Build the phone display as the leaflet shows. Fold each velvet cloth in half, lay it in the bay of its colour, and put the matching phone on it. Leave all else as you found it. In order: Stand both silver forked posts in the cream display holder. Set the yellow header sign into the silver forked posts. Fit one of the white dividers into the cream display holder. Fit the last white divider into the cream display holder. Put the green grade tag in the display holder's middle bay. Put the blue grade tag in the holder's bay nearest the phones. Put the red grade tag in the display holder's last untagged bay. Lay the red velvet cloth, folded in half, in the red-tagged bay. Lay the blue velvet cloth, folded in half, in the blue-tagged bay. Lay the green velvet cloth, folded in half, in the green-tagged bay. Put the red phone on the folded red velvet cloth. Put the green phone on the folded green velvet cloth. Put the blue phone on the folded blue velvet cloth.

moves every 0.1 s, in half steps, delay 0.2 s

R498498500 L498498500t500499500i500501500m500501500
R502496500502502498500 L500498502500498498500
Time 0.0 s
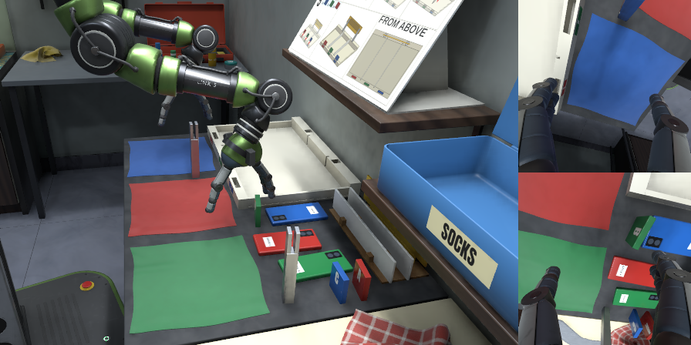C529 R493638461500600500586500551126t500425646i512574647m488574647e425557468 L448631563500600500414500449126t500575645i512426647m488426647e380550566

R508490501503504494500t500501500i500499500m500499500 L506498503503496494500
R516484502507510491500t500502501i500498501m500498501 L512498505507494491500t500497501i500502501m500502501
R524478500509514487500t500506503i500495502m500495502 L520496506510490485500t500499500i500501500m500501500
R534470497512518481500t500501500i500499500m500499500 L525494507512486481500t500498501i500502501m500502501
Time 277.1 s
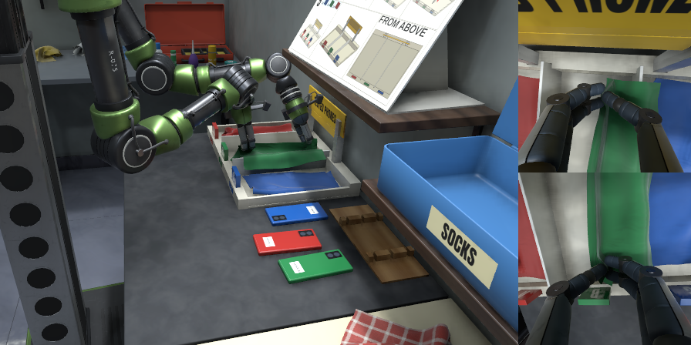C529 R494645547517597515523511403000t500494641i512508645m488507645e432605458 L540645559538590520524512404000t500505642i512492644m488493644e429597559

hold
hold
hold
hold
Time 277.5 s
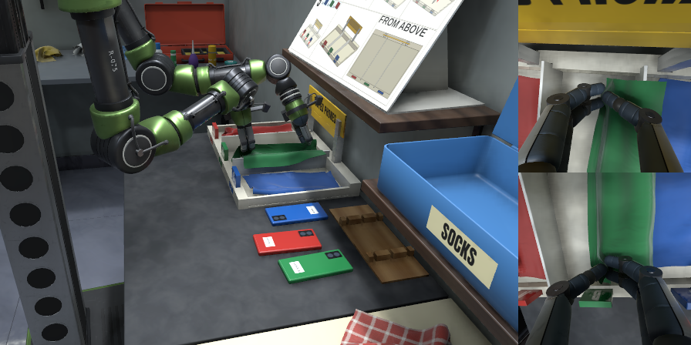C529 R494645548517597516524512404000t500494641i512508645m488507645e432605458 L540646560537590521524513404000t500505642i512492644m488493644e429597559

hold
R496506502502500500500 L498504504502500500500
R495512506506500501500 L497510508506500501500
R493520513508500503500 L495518514508500501500
R492526517512500503500 L492524517512500503500
R490528521514500503500 L492526519514500503500
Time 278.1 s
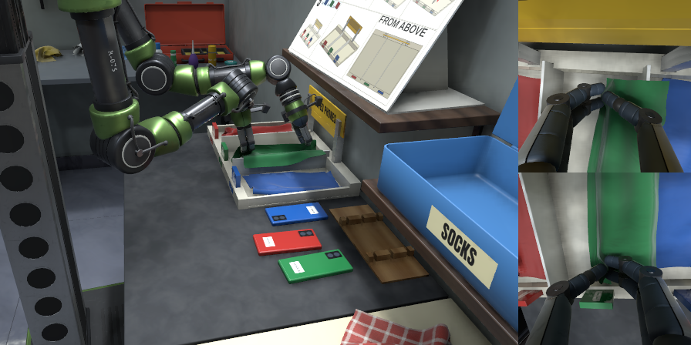C529 R494647549517597518524514404000t500494641i512508645m488507645e431606458 L540647561537590523524514404000t500505642i512492644m488493644e429597559

R490528521514500503500 L492526521514500503500
R490526521516500504500 L492522521516500504500
R490522521518500504500 L492520521518500504500
R492518523520500504500 L492516523518500504500
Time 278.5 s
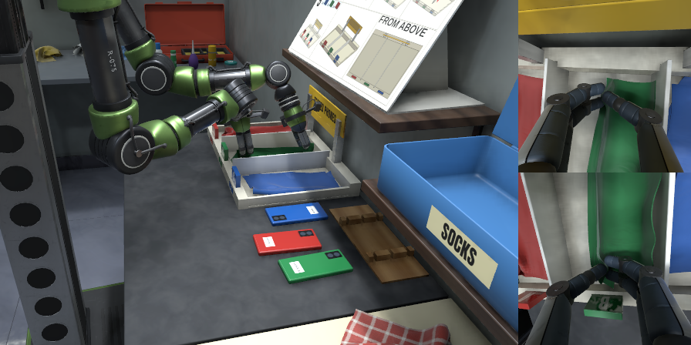C529 R493651552515596525524521405000t500494641i512508645m488507645e431606457 L539651565535589529524522405000t500505642i512492644m488493644e429598559

R491514525518500504500 L492512523518500504500
R491510525518500504500 L491508525518500504500
R492508523516500504500 L494504523516500504500
R494504521514500503500 L494502521514500503500
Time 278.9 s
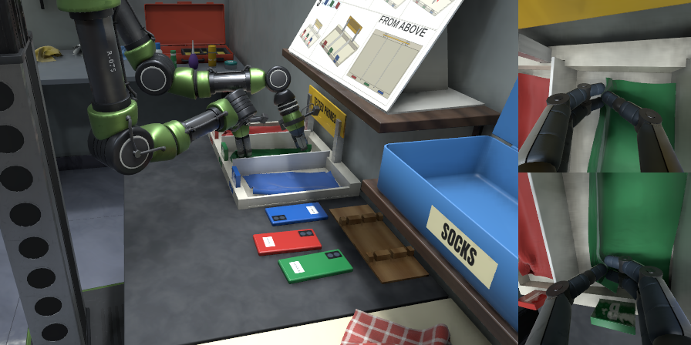C529 R492654557513593534523531408000t500494641i512508645m488507645e431606457 L538654569533586538523532408000t500505642i512492644m488493644e429598559

R494502518512500503500 L494502518512500501500
R495502514 L494500516510500501500
R493502509506500501500 L495500510
R495502506504500500500 L497498506
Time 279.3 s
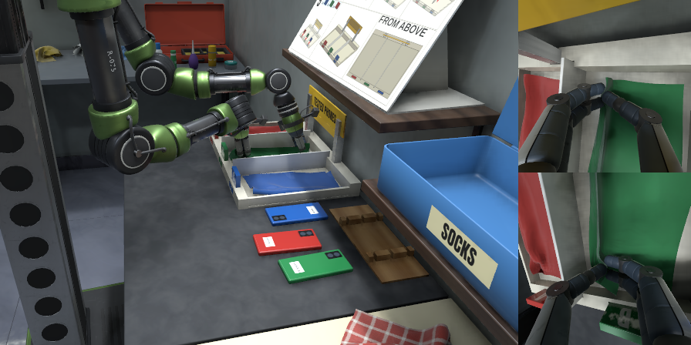C529 R491655560511590541522538410000t500494641i512508645m488507645e431606457 L537655572532584544522539411000t500505642i512492644m488493644e429597559

hold
hold
hold
R498494498 L498494498
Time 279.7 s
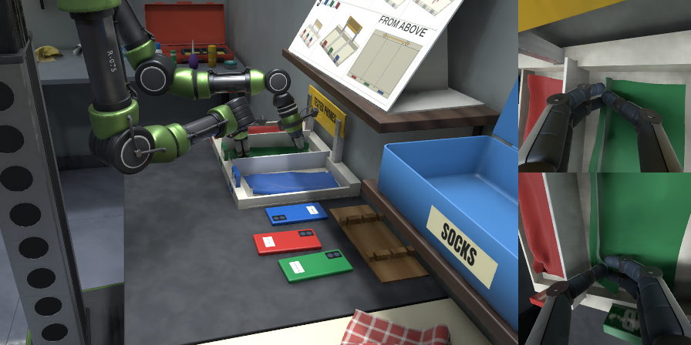C529 R490655561511590543522540411000t500494641i512508645m488507645e431606457 L536655574532583546522541411000t500505642i512492644m488493644e428598559

R499486494498500500500 L498486496496500500500
R499478490496500500500 L499476492492500497500
R497470488494500497500 L501468490488500497500
R497462488492500497500 L501462488484500496500
R497456488492500497500 L501454488480500494500
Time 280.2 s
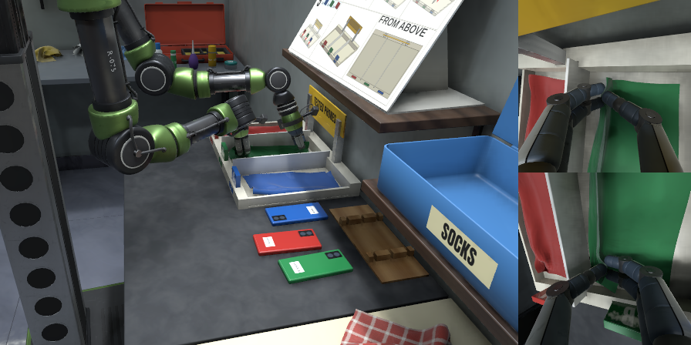C529 R491653561511590542522539411000t500494641i512508645m488507645e431606457 L536653573532584544522539411000t500505642i512492644m488493644e428598559

R499452490492500497500 L499452490479500494500
R499452490490500497500 L499450492477498494500
R497448494490500499500 L498448498475498493500
R496446500490500499500 L498444500475500493500
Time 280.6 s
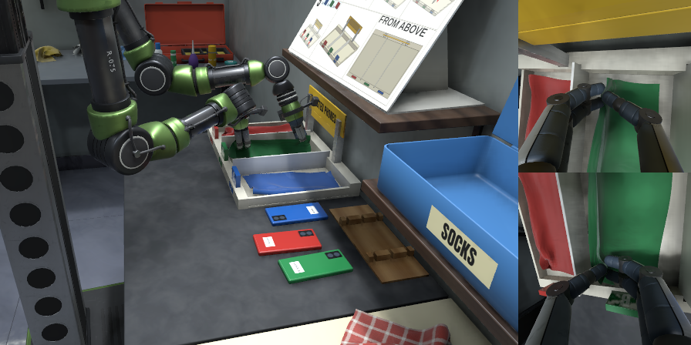C529 R491647559512591539523535409000t500494641i512508645m488507645e430606457 L537647571534587536523529407000t500505642i512492644m488493644e427598560

R496444504492500499500 L498442504475500493500
R493444505492500497500 L497442506475500493500
R493442505492500497500 L495442508473500493500
R493442505492500497500 L495442510473500491500
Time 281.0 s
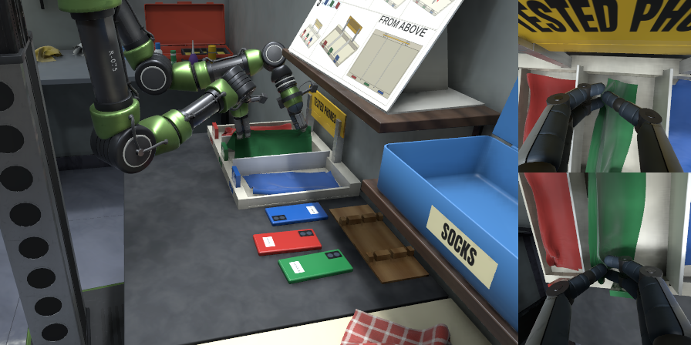C529 R491638558513593534523530407000t500494641i512508645m488507645e432605458 L536638571537590523524515404000t500505642i512492644m488493644e427598562

R493442505492500499500 L495440510473500491500
R493444507492500499500 L495442510475500493500
R493446511492500499500 L495444514475500493500
R490450517 L494448520477500494500
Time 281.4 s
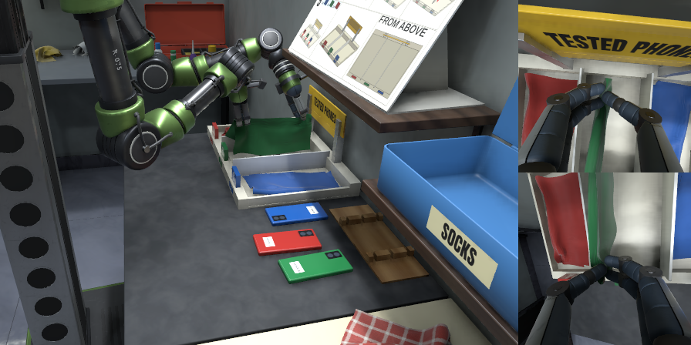C529 R490629559514595529523526406000t500494641i512508645m488507645e434605462 L536629572540591510525499403000t500505642i512492644m488493644e427598565

R487454527494500497500 L491454529477500494500
R486460537494500497500 L488460537479500494500
R484468543 L488466543479500494500
R485474547496498500500 L487472547480500494500
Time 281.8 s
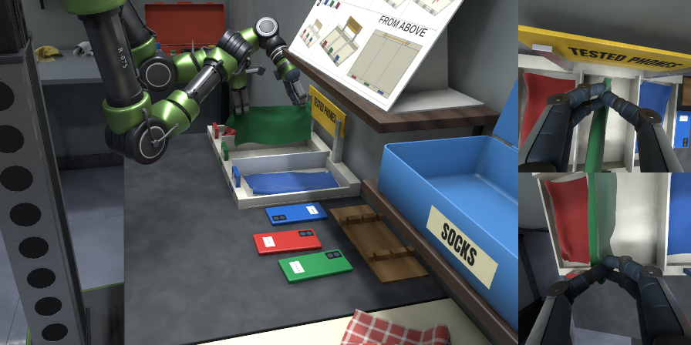C529 R489621562515595526523522405000t500494641i512508645m488507645e437604466 L535621575543590497525485404000t500505642i512492644m488493644e427597568

R485482551496498500500 L489482551484500494500
R485488553 L489488553486500497500
R485496549498500500500 L489496549490500497500
R487500545498500500500 L489498545492500497500
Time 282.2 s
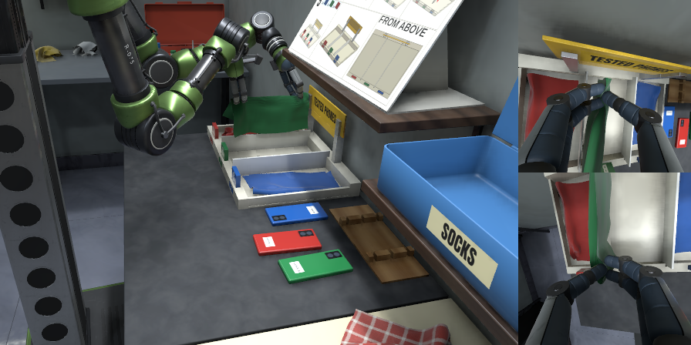C529 R487616569516596523524519405000t500494641i512508645m488507645e440602474 L533616582546588487524474407000t500505642i512492644m488493644e427597573

R490500537 L492500537494500497500
R491500531 L495498532494500497500
R491500525 L496500524
R492500517 L496498518
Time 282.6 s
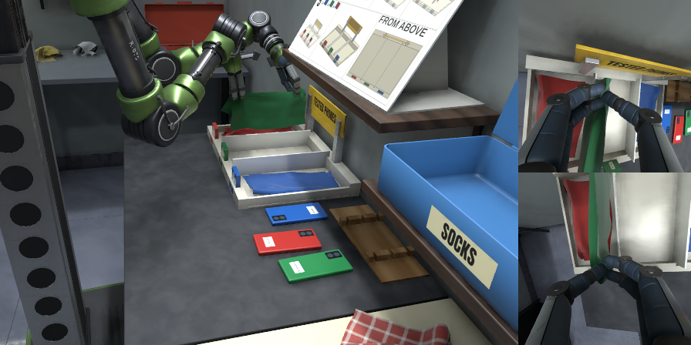C529 R486616577516596521523517404000t500494641i512508645m488507645e442601480 L532616590547586482524468408000t500505642i512492644m488493644e428596577

R495500510 L497498508498500500500
hold
hold
L500498498
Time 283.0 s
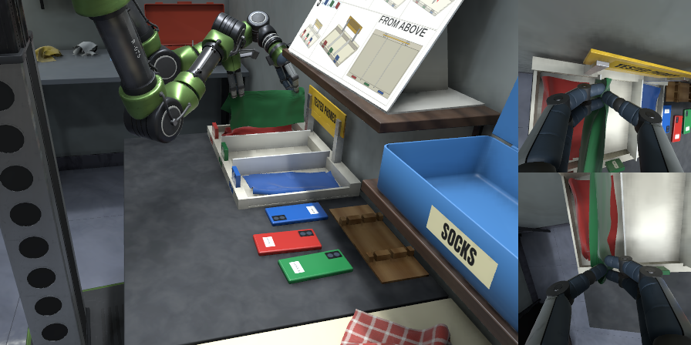C529 R485616581516596521524517404000t500494641i512508645m488507645e443600482 L531616594548586480523466409000t500505642i512492644m488493644e428595579

hold
hold
hold
hold
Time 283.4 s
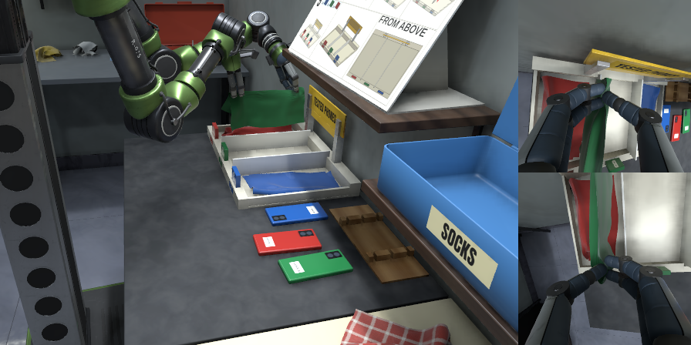C529 R485616581516596521524517404000t500494641i512508645m488507645e443600482 L531616594547586480524466409000t500505642i512492644m488493644e428595579

hold
hold
hold
hold
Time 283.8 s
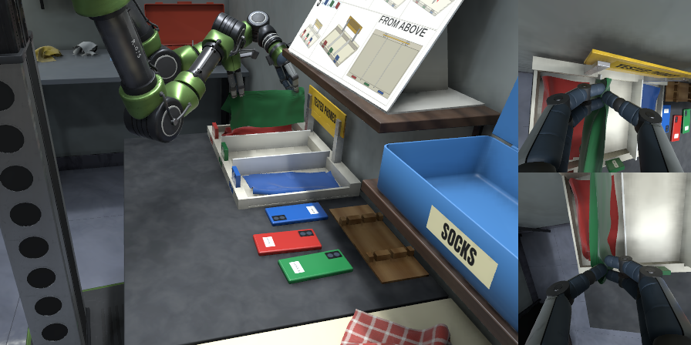C529 R485616581516596521524517404000t500494641i512508645m488507645e443600482 L531616594547586480524466409000t500505642i512492644m488493644e428595579

hold
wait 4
R498504500 L500504498
R498510500 L500508498
R500516502 L502516500
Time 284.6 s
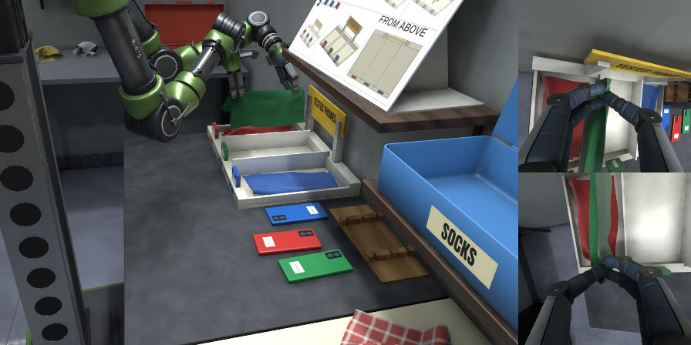C529 R485616581516596521524517404000t500494641i512508645m488507645e443600482 L531616594547586480524466409000t500505642i512492644m488493644e428595579

R502522502 L504522502
R502530502 L504530502
R502538500 L504536500
R502542496 L503540494
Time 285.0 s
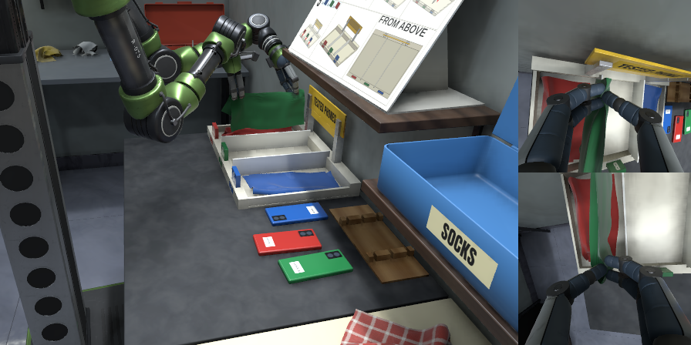C529 R485618582516596521524517404000t500494641i512508645m488507645e443600482 L531619595547586480523466409000t500505642i512492644m488493644e428595579

R501542490 L501540490
R502536482498500500500 L502534480502500500500
R503528474 L505526472504500500500
R505520466496500498500 L508518465506500501500
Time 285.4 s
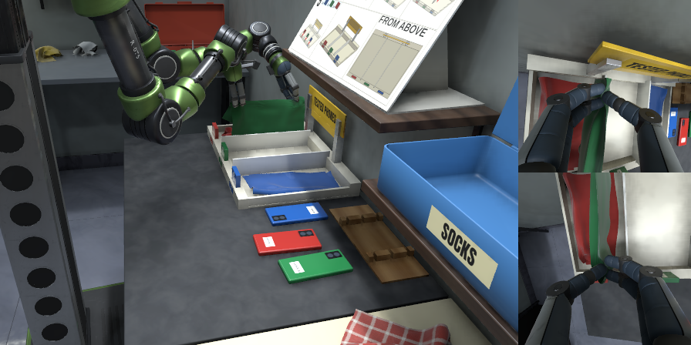C529 R486625582516596521524517404000t500494641i512508645m488507645e442600480 L532625595547586480523466409000t500505642i512492644m488493644e427595578

R506516460 L510514459508500501500
R508514459496500498500 L511512455508500501500
R508514459494498499500 L511514455508500501500
R506518460494498499500 L510518457508500501500
